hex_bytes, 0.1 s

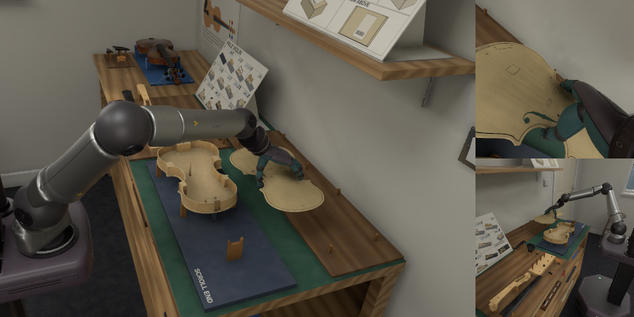R 157 656 980, 7 100 -2, 92 -5 38, 96, tips 16 2 124, 20 117 117, 4 112 122, -11 116 116, -28 105 101. Base. Camera 775, 4 52 86, 100 -8 0

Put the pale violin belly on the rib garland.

8BD7197EC81180D8032548078097F38037E38018008008007FE7F380180280E802800800800
